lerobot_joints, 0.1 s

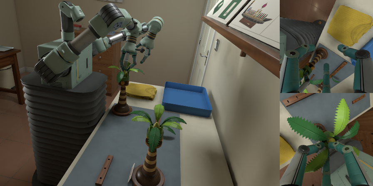R joints 136 -11 -107 88 -80 115 13, 337 64 275, -3 -38 -93, -84 -49 23, 12, tips 0 -14 147, 12 7 147, -12 7 147. L joints 115 49 -89 100 -109 147 59, 382 257 290, -32 -9 -94, 49 83 -25, 70, tips 0 43 146, 37 -21 147, -37 -21 146. Torso joints 309. Base. Camera 571 -990 648, -12 89 -43, 98 18 10
{"right_j1.pos": 136.1, "right_j2.pos": -11.4, "right_j3.pos": -106.9, "right_j4.pos": 88.1, "right_j5.pos": -79.9, "right_j6.pos": 115.1, "right_j7.pos": 13.3, "right_grip.pos": 8, "right_thumb_x.pos": 0.0, "right_thumb_y.pos": -14.1, "right_thumb_z.pos": 146.5, "right_index_x.pos": 11.7, "right_index_y.pos": 6.6, "right_index_z.pos": 146.7, "right_middle_x.pos": -11.9, "right_middle_y.pos": 7.1, "right_middle_z.pos": 146.7, "left_j1.pos": 115.2, "left_j2.pos": 49.3, "left_j3.pos": -88.8, "left_j4.pos": 100.3, "left_j5.pos": -109.1, "left_j6.pos": 146.8, "left_j7.pos": 59.3, "left_grip.pos": 49, "left_thumb_x.pos": 0.0, "left_thumb_y.pos": 42.7, "left_thumb_z.pos": 146.4, "left_index_x.pos": 37.3, "left_index_y.pos": -21.3, "left_index_z.pos": 146.6, "left_middle_x.pos": -37.1, "left_middle_y.pos": -21.3, "left_middle_z.pos": 146.4, "t1.pos": 309.5, "forward.pos": 0.0, "left.pos": 0.0, "turn_left.pos": 0.0}

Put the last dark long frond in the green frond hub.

{"right_j1.pos": 136.6, "right_j2.pos": -13.0, "right_j3.pos": -107.2, "right_j4.pos": 87.1, "right_j5.pos": -80.1, "right_j6.pos": 115.7, "right_j7.pos": 13.8, "right_grip.pos": 15, "right_thumb_x.pos": 0.0, "right_thumb_y.pos": -18.4, "right_thumb_z.pos": 146.5, "right_index_x.pos": 15.5, "right_index_y.pos": 9.2, "right_index_z.pos": 146.8, "right_middle_x.pos": -16.1, "right_middle_y.pos": 9.4, "right_middle_z.pos": 146.8, "left_j1.pos": 115.2, "left_j2.pos": 49.3, "left_j3.pos": -88.8, "left_j4.pos": 100.3, "left_j5.pos": -109.1, "left_j6.pos": 146.8, "left_j7.pos": 59.3, "left_grip.pos": 49, "left_thumb_x.pos": 0.0, "left_thumb_y.pos": 42.6, "left_thumb_z.pos": 146.4, "left_index_x.pos": 37.6, "left_index_y.pos": -21.5, "left_index_z.pos": 146.6, "left_middle_x.pos": -37.7, "left_middle_y.pos": -21.7, "left_middle_z.pos": 146.4, "t1.pos": 309.5, "forward.pos": 0.0, "left.pos": 0.0, "turn_left.pos": 0.0}
